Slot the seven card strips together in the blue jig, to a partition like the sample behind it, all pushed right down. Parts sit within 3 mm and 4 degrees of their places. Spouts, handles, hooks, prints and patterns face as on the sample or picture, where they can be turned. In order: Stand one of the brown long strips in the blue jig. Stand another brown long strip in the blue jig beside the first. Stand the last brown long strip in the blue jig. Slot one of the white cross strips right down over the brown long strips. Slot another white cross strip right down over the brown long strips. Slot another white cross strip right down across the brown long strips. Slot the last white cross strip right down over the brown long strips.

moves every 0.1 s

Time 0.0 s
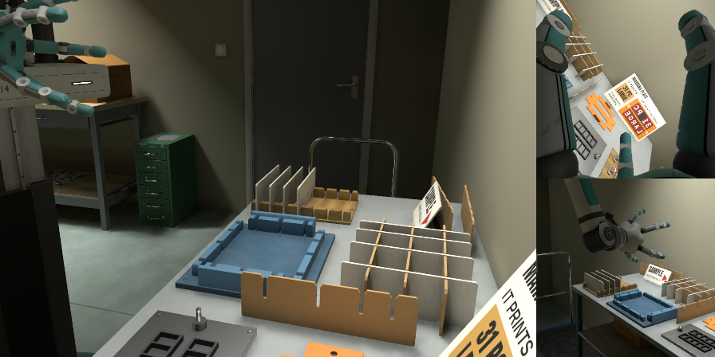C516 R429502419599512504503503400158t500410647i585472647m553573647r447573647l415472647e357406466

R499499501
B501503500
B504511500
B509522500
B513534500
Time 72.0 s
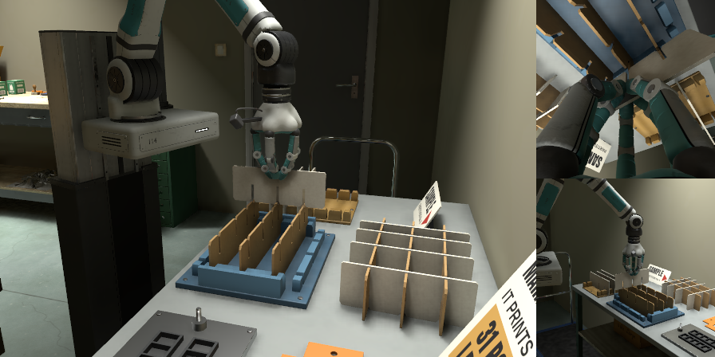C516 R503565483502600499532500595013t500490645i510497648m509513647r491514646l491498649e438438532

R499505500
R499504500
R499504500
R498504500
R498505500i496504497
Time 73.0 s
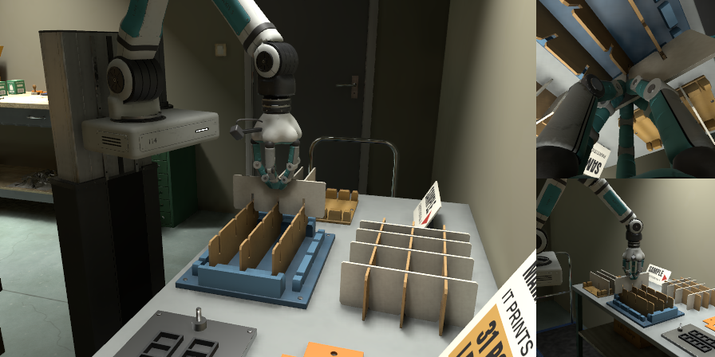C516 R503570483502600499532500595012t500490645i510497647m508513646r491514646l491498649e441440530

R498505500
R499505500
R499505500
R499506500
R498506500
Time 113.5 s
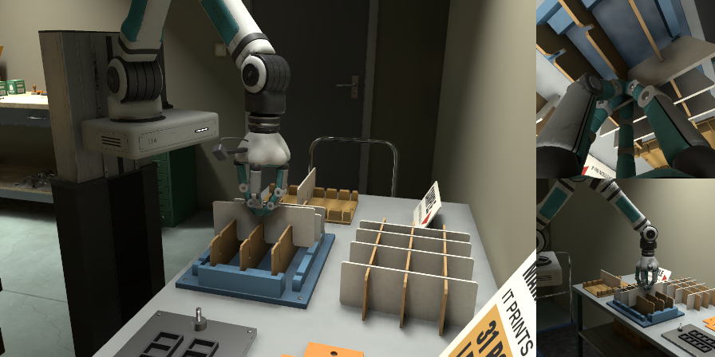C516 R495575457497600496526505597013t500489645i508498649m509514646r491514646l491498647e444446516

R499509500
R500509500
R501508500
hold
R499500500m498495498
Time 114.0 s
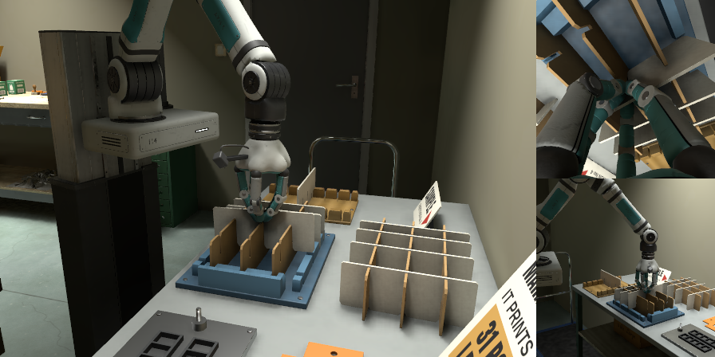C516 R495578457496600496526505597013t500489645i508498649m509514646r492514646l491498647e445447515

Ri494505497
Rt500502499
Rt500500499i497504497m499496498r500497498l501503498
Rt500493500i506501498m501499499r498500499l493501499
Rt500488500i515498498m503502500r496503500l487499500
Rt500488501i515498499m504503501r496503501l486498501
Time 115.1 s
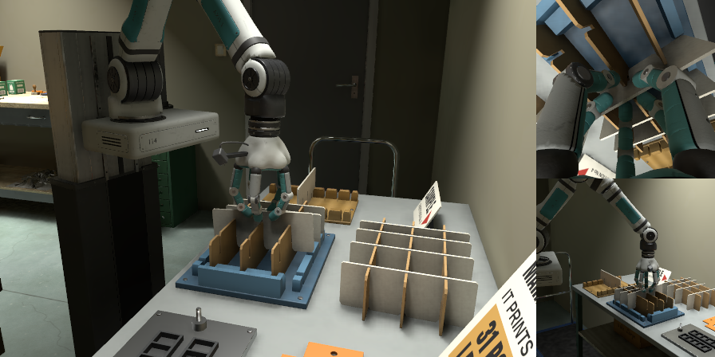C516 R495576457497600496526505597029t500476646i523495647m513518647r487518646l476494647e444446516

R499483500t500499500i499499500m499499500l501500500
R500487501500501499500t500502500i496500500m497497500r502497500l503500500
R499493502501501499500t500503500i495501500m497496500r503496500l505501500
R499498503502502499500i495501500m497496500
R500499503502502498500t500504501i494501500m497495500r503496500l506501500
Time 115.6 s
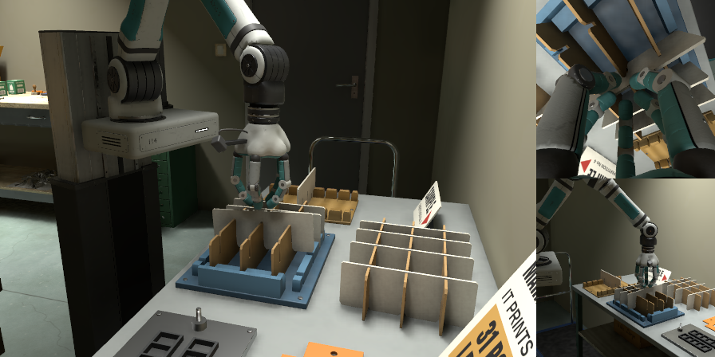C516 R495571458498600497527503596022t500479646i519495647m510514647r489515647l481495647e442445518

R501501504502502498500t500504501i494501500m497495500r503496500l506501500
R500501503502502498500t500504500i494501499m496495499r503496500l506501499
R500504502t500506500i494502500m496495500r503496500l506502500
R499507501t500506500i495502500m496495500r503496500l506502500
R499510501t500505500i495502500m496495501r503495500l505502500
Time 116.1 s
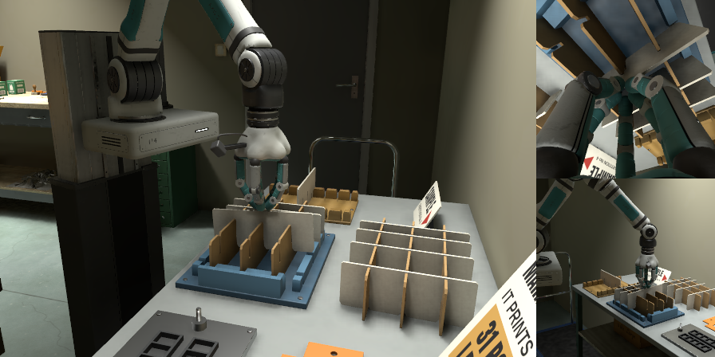C516 R496573459500600500530500595009t500486647i512496648m506509648r492510647l489496648e443445517

R499510500t500506500i493503501m495494501r504495499l508503501
R499511500t500506499i492503501m496494500r506493501
R499510500t500507499r506493500
R499510501t500506498i492503498r506492498l507502498
R499510501t500508496i488504494m493489494r508489493l511504495
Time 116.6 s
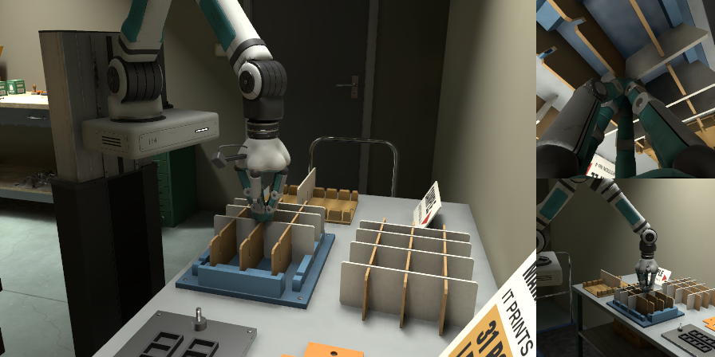C516 R496578459500600500530500595006t500488649i509497651m505508652r493510652l492497651e445447515

R499511501r509488494
Rm493489494
Ri490504495m493489494
Ri491504495r508488494
Rt500506496m492490494r507489494l509503495
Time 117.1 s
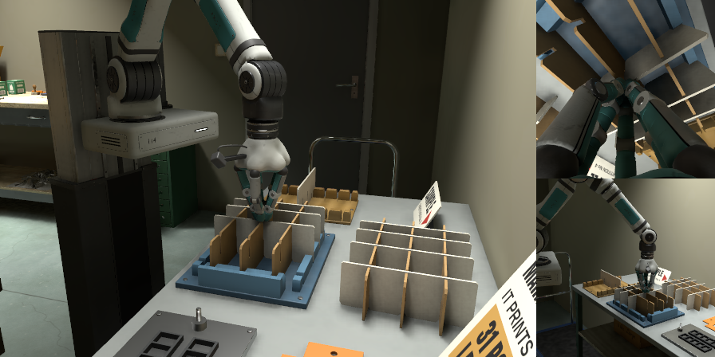C516 R495578459500600499530501595005t500489648i508497651m505508651r494509652l493498651e445447515

R500504501
R500495501i491504496m491490494l508504496
R502486507500505499500t500504497i495503497m493493496r505493496l505503497
R504477516500513499500t500496498i504501498m499501498r499501498l495501499
R507479527500518500500t500490498i517497498m507511498r492511498l484498498
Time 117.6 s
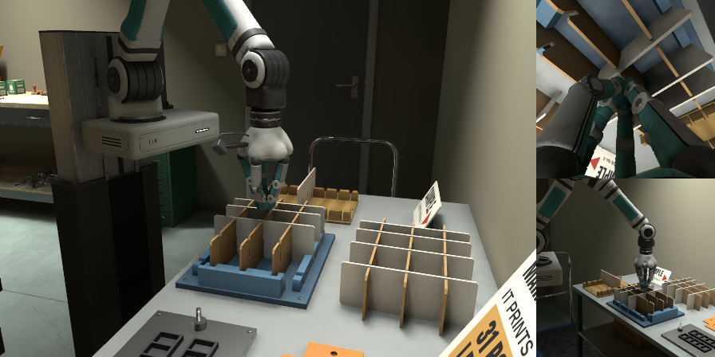C516 R497572463500600500541500591008t500485647i509496651m505508651r492509652l491496650e443444519

R510487533500519500500t500489498i519496497m509513497r491513496l483497496
R511494536500519500500i515497497r493511497l486497497
R511497536500519500500t500497500i507498497m504506497r497505497l493498498
R511498536500519500500i501500498m501502498
R511499535501519499500m500500499
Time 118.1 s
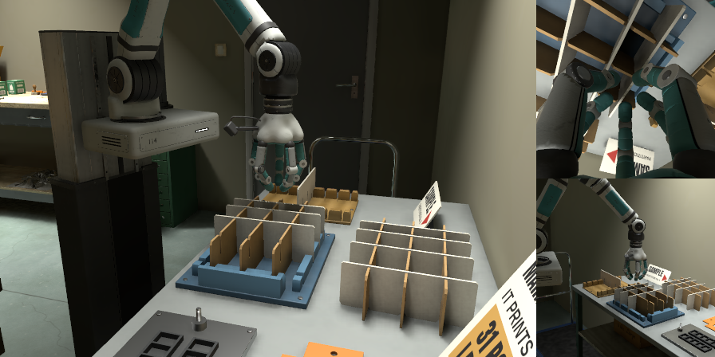C516 R504569482500600499570501571030t500476646i524493646m513519646r486518646l477493646e442440529

R511499535501520499500i499500500
R511500536501520500500l501500500
R511500536500519500500
R511499536500519500500i499500500
R510499536501519499500
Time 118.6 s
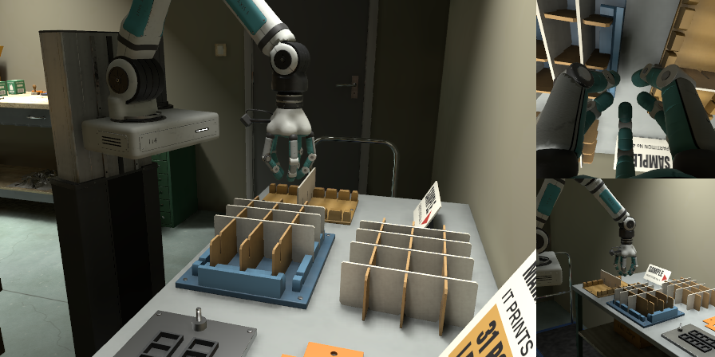C516 R510569502500600499591501542030t500476646i523493646m513519647r486518646l477493646e442439536

R511499535501519499500t500501500i499500500m501500500l501500500
R511499535501520500500i499500500
R511499535501520500500
R510500535500519500500
R510500536500519499500
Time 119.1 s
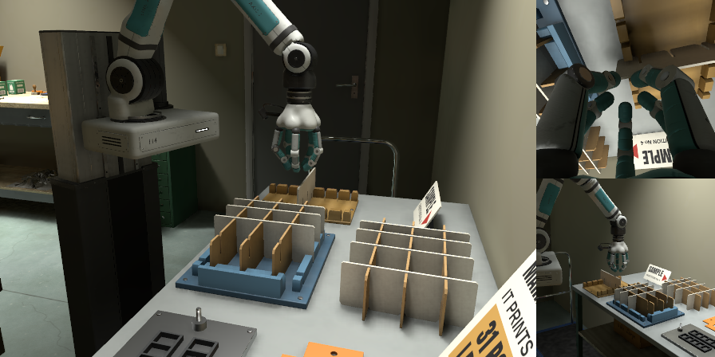C516 R517569521499600499600501508030t500477646i522493646m514519647r486518646l478493646e444438542

R510501536501519499500
R511502535501520499500
R510508532501519500500
R509515528500519500500
R506517519500514500500
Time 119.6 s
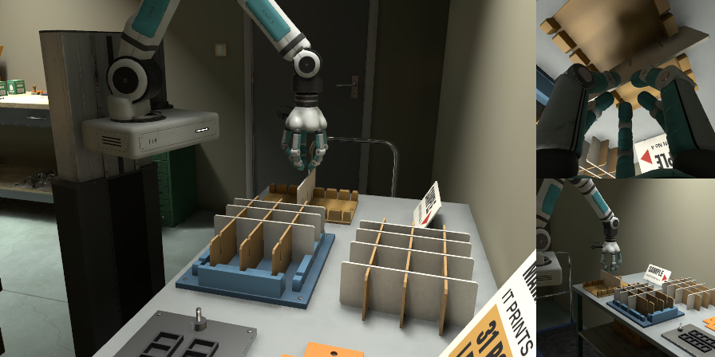C516 R523574538499600499596500473030t500477646i522493646m514519647r486518646l478493646e449440547

R501515508501507499500
R498509501501502499500
hold
hold
R500508500
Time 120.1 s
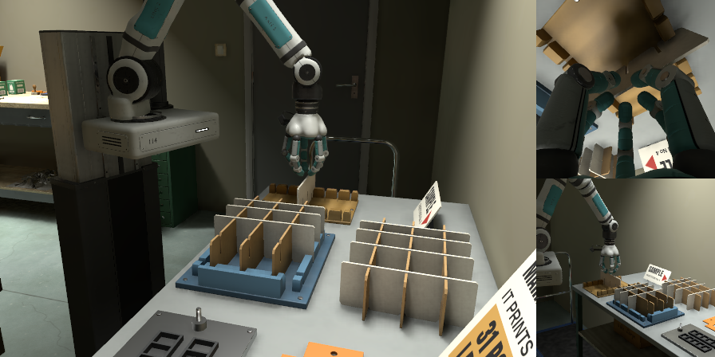C516 R523578539500600500595500470030t500477646i522493646m514519647r486518646l478493646e452442547

R500516500
R499515499
R498508499
R498503500
hold
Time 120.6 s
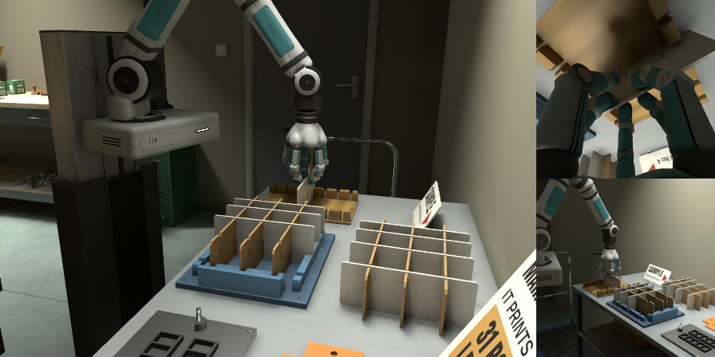C516 R523584539500600500595500470030t500477646i522493646m514519647r486518646l478493646e456444547

R499499500
Rt500501500i499500500m499498500r501500500l501500500
Rt500504500i496501500m497496500r503497500l504501500
Rt500504500m497496500
Rt500504500i495501500m497495499r502497500l504501500
Rt500504500i495501500m497495500r502496500l505501500
Rt500504500i495501500m497496500r502496500
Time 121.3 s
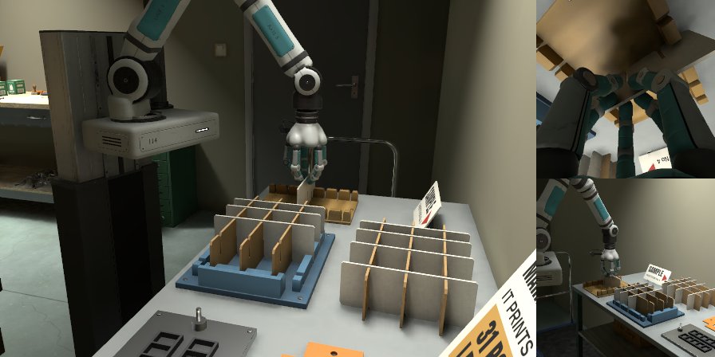C516 R523584539500600500595500470020t500482646i517494647m510514647r489515646l482494647e456444547

Rt500504500i495502500m497496500r503496500l505501500
Rt500504500i495502500m500500499r503496500l505502500
Rt500504500i494503499r502498500l505502499
Rt500505500i493503499r500500499l506503499
Rt500505500i493503499r500500499l506503499
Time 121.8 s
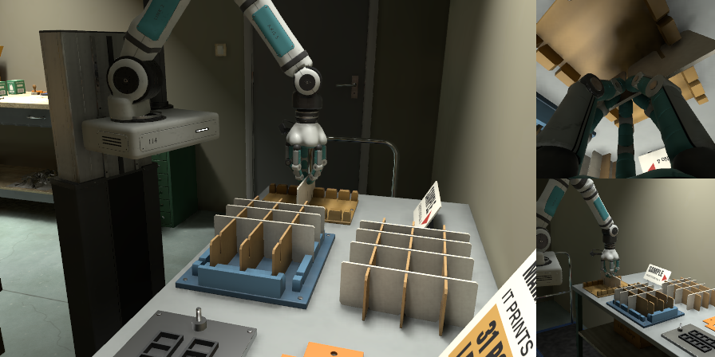C516 R523584539500600500595500470013t500488647i513495648m510513647r491513647l487495647e456444547

Rt500505500i493503499l506503499
Rt500506500i491503501l508503500
Rt500506499m500499500l509503501
Rt500504497i491503494m497495498r503494497l508502495
R499495500i491502492m497495497
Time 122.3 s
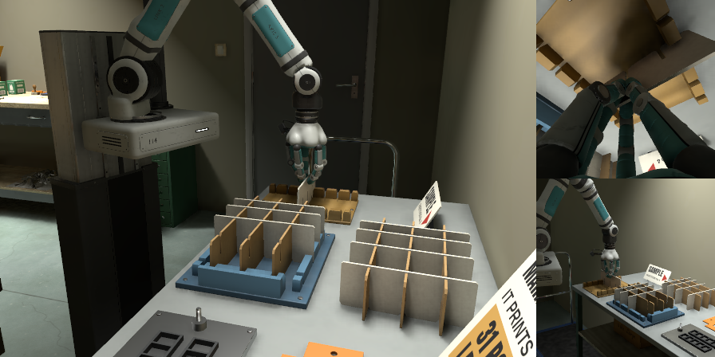C516 R523584539500600500595500470013t500491649i510498652m510515647r491514647l490498651e456444547

R499489500t500504496i492502492
R499478499
R498469499
R498461500i492503495
R498460500i493503495l506503496
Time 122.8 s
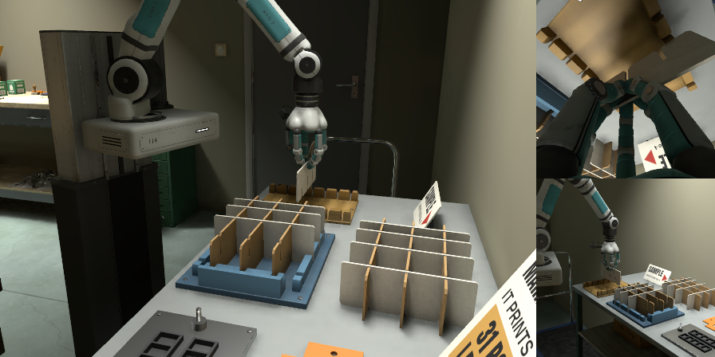C516 R523571538500600500595500470011t500491647i510497649m509513646r492513646l490497648e448440548

R499466500
R499475499
R499486500t500503498
R499495500
hold
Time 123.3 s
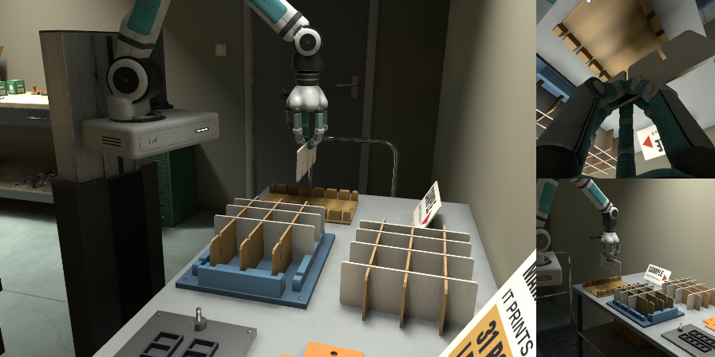C516 R523560539500600500595500470011t500491646i510497648m509513646r492513646l489497648e442437549

Ri493504496
R498498499500499500500i494504496l505503496
R497493494500496500500
R494487486500492500500t500503498
R490486474500487499500
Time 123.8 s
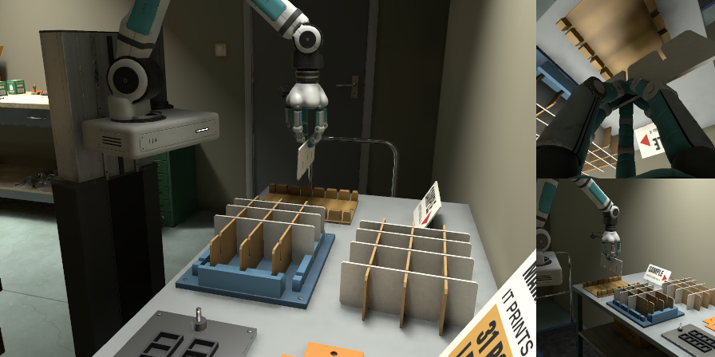C516 R522558536500600500597500476011t500491646i510497648m509513646r492513646l489497647e440436548

R486490464500483499500
R485494459499482500500
R484498458499482500500
R484499458499482500500
R484499457499482500500t500502498i495504496l505504497
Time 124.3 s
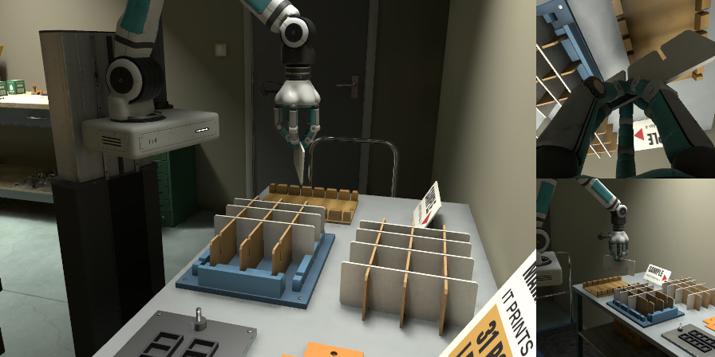C516 R515555515501600500600499507011t500491646i510497648m509513646r492513646l489497647e435435544

R485499457499482500500
R485499458500482500500l504504497
R484499458500482500500
R484499458499482500500
R484499458499481499500
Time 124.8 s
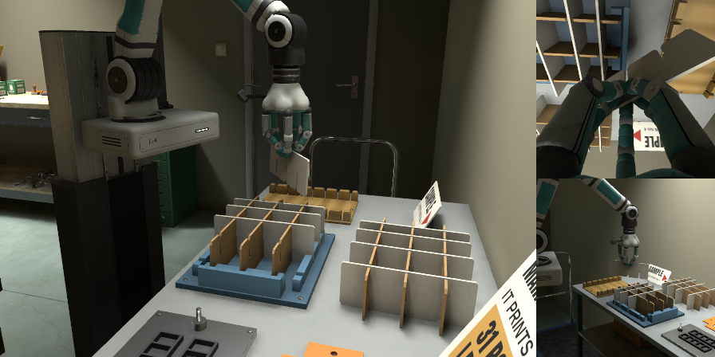C516 R507555493501600500592499540011t500490645i510497647m509513646r492513646l489497647e435436538

R484499458499481499500
R484498458499482500500
R484499458499482500500
R485499458499482500500
R485499458499482500500i495505497
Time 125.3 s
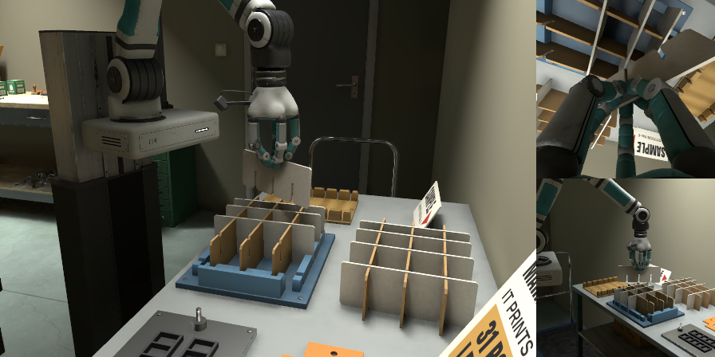C516 R499555470502600500573498568011t500490645i510497647m509513646r492513646l489497647e435438529

R484499458500482499500
R484499458500482499500
R485499458499482500500
R485500458499482500500
R485505460500482500500
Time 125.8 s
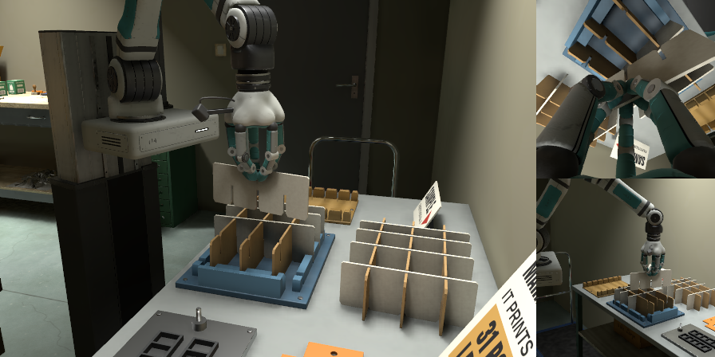C516 R492555448503600501547498588012t500490645i510497648m509513646r492513646l489497647e437442518

R486509463500483499500
R491512476499487499500i496505497
R495512489499492500500
R498508498
Rt500502499
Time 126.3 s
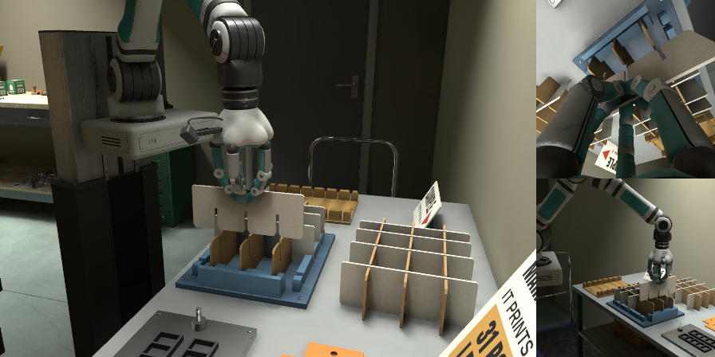C516 R488561436503600502529497596012t500490645i510497648m509513646r492513646l489497647e438447510

hold
Rl503504498
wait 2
R499499501
R499499502
hold
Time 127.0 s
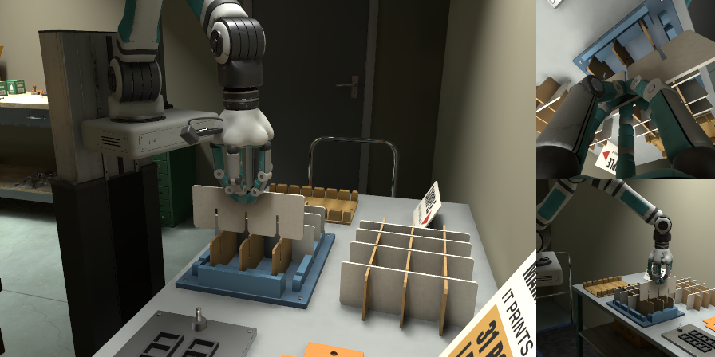C516 R488561437503600502529498596012t500490645i510497648m509513646r492513646l489497647e438447510

hold
hold
R500501500501499499500
R501503499503499499500
R500506499
R500508500
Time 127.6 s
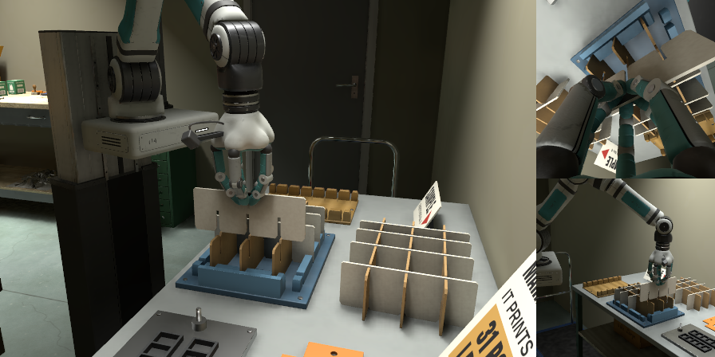C516 R488562436504600504528495596012t500490645i510497648m509513646r492513646l489497647e439448508

R499509501
R499508501
R499506501
R499504501
R499504501
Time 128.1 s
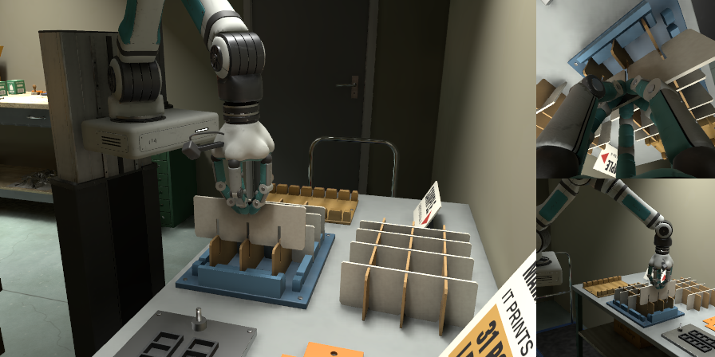C516 R488566437504600504528495596011t500490645i510497648m509513646r492513646l489497647e440449507

R499505501l503504497
R499506500
R499507500
R498507501l503504498
R498507501t500501499i497505498
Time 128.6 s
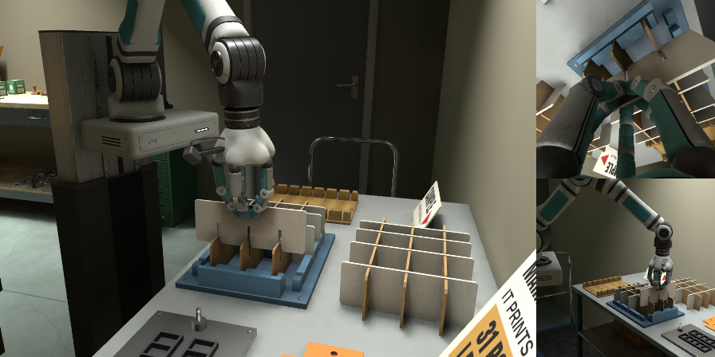C516 R489568437504600504528495596011t500490645i510498647m508514646r492513646l489497647e440450506

R498507501
R499507500
R499507501
R498507501
R498507501
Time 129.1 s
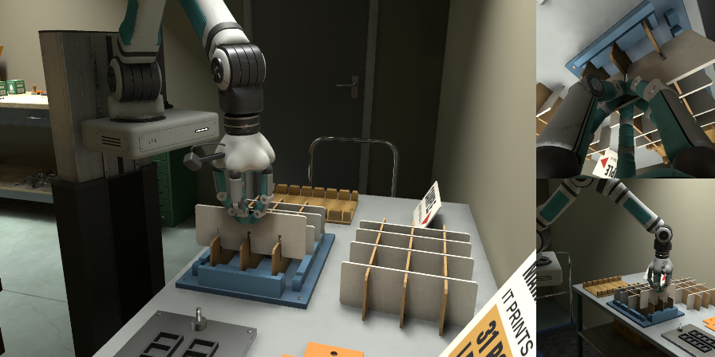C516 R489571437504600504528495596012t500490645i510498647m508514646r492513646l489497647e441451505

R498507501t500501499
R498507501
R498507501
R498507501
R498507501i498505498l504504498
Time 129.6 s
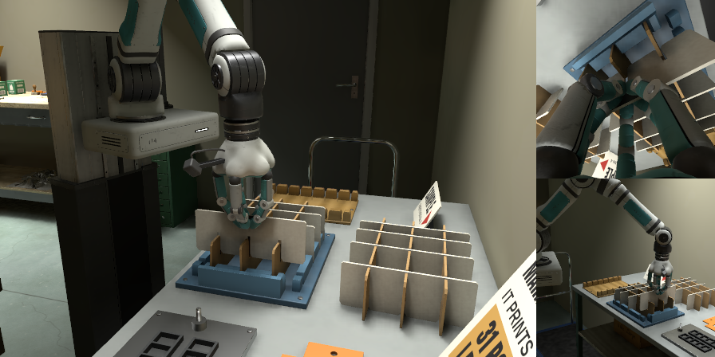C516 R489573437504600504528495596012t500490645i510498647m508514646r492513646l489497647e441452504

R498509501
R499510501
R498510501i498505498
R497510502
hold
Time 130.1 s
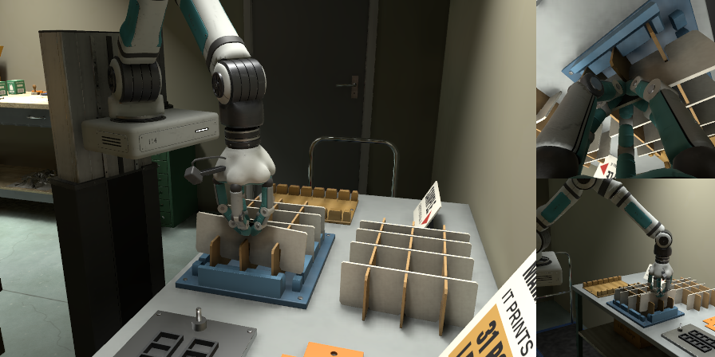C516 R489576436504600504528495596012t500490645i509498647m507514645r491513647l489497647e442453503

R497506502l504503497
Rt500501499l505503497
Ri499505498
hold
Rt500498500i503504500m501497500r501497498l501502498
Rt500491500i511502501m504501500r499501499l494500499
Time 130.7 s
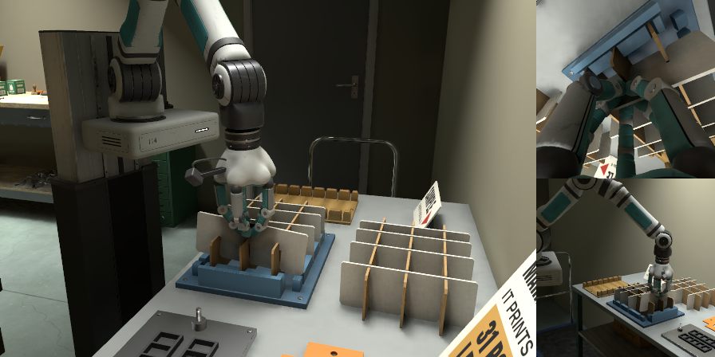C516 R489577436504600504528495596013t500489644i509498646m507514645r491513646l488497647e442454503

Rt500486501i517500502m505503501r497504500l489498500
Rt500487501i518500502m506504501r496504500l489497500
Rt500493501i514498502m505503502l491497501
R499499501t500498501i507497501m503502501l497498501
R499493501t500501501i501497500
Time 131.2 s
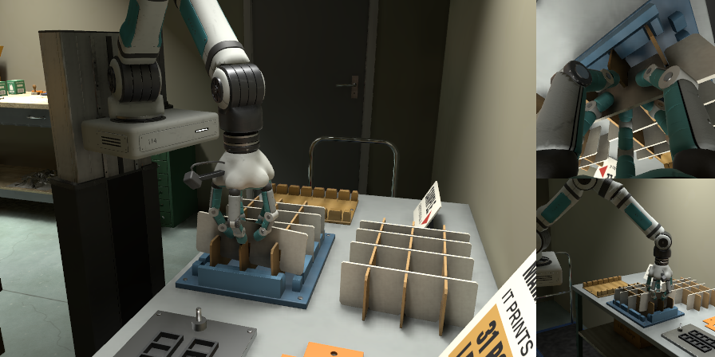C516 R488578437504600504528495596030t500475646i527495648m513518647r487518646l477494647e442454503

R499486501i497499499m499500500l501500500
R499482501t500502500i496500499
R499482500i496500499
R500482500m500499500l501500500
R499483501t500499501i498499500m499498500l502500500
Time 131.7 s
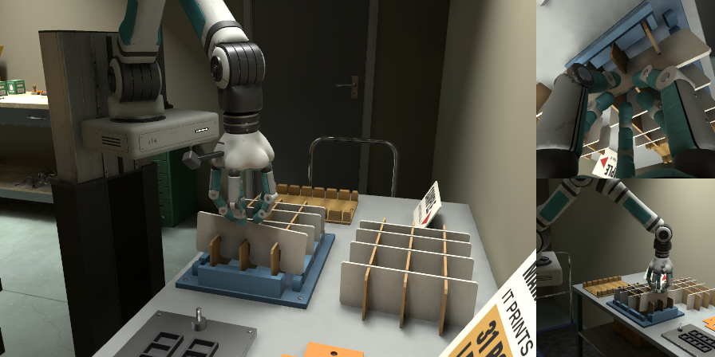C516 R488569437504600504528495596028t500477646i523495647m512518647r487518646l478494647e441451506

R493488504499500501500t500503501i495500500m497496500r502497501l505501500
R484494507i495501500m497495500l505501500
R477498511498501501500t500505500i495501500m497495500r503496500l505501500
R474499512498501502500t500506500i494501500m497495500r504495500l506502500
R477500511498501502500t500505500i494501500m496495500r504495500l506502500
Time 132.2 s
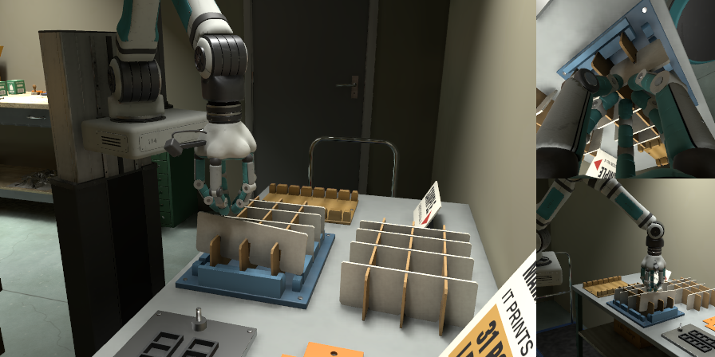C516 R479567441501600501529498596016t500483647i516495647m509512647r490513647l485495647e436446511

R482501509498501501500t500505500i494501500m496495500r504495500l506502500
R489501506499501501500t500506499i494502499m496495499r504495499l506502499
Rt500506500i494502499m495494501r504494499l506502499
R499504500t500505500i494502499m495494501r504494500l507502501
R500508500t500506499i493503500r505493501l508502501
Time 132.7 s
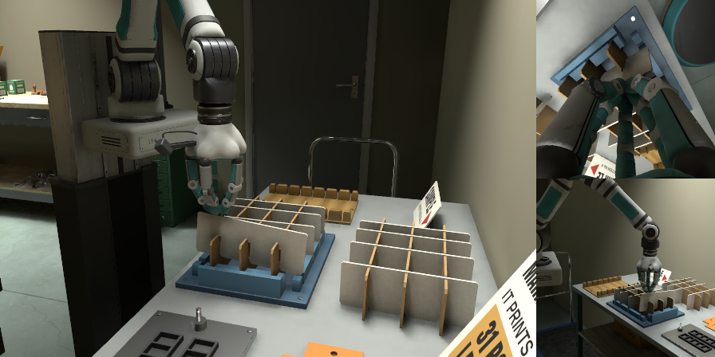C516 R475569443500600500530500595006t500488648i511496648m506508651r493510650l490497650e434444513

R499510501t500507499i492503501
R499510501t500505497i492503497m494492496r506492495l509503496
R499511501t500507496i491503493m493489494r508489494l512504495
R500513501t500508496m493489494r508488494
R500508500
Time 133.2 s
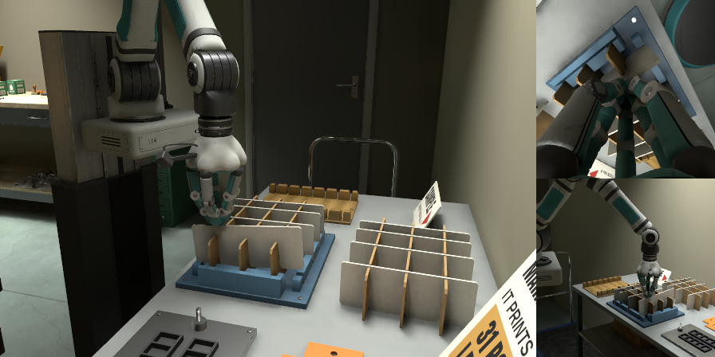C516 R475573443500600500530500595004t500489649i510496649m505507651r494509652l493497651e435446511

Rt500507496i492504495l509504495
Rm493491495
R499501502i492504495r509489494
Rt500506496l508504496
R498497501
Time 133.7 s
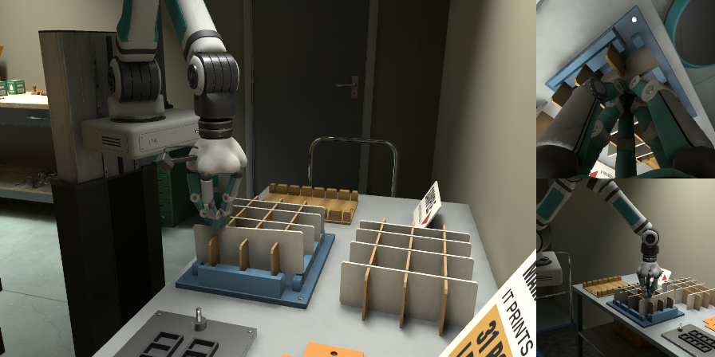C516 R475574443500600500530500595004t500489648i510496648m505506651r494509652l494498650e436446510

R499494501i493504495l507505496
R499491500t500506496r509488493
R500492500m493491495r509489493
R511495497t500503497i496503496m495493496r508491494l504504497
R526497492t500499499i500502499m498497498r506494497l498503500
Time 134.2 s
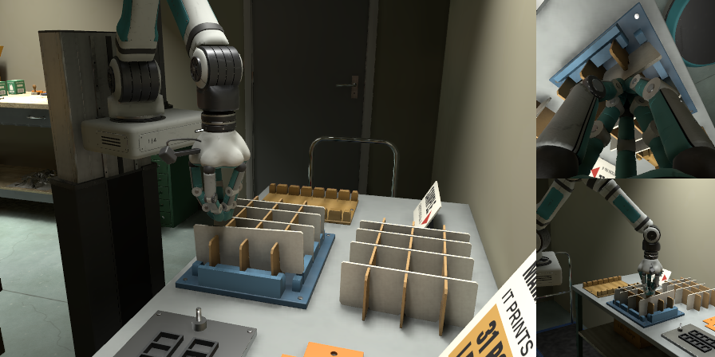C516 R479571442500600500530500595005t500488647i511495648m506506651r495510652l494498650e436446511

R534499490t500502499i496503501m498496498r507493496l500503499
R532500490t500502499i496504501m497497498
R529499491l499503500
R528498491i495505499
R529499492t500503499r506492496
